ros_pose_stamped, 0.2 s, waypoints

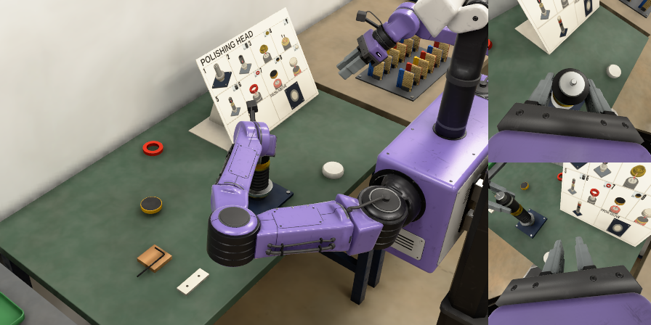R 451 -261 257, 54 46 -71, 64 -77 0, 25. L 492 62 163, 35 -64 -69, -87 -48 0, 59. Base. Camera -301 1155 1215, 47 -61 -63, -79 -62 1
right_pose: {position: {x: 0.4511, y: -0.2606, z: 0.2572}, orientation: {x: -0.868, y: -0.316, z: -0.359, w: 0.131}}
right_gripper: {position: 0.0253}
left_pose: {position: {x: 0.4921, y: 0.0625, z: 0.1627}, orientation: {x: 0.791, y: -0.466, z: 0.341, w: 0.201}}
left_gripper: {position: 0.0592}
base: {forward: 0.0000, left: 0.0000, turn_left: 0.000}

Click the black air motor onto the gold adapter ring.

right_pose: {position: {x: 0.4509, y: -0.2607, z: 0.2572}, orientation: {x: -0.868, y: -0.316, z: -0.359, w: 0.132}}
left_pose: {position: {x: 0.4915, y: 0.0632, z: 0.1516}, orientation: {x: 0.791, y: -0.466, z: 0.341, w: 0.201}}
left_gripper: {position: 0.0399}
base: {forward: 0.0002, left: 0.0000, turn_left: 0.000}
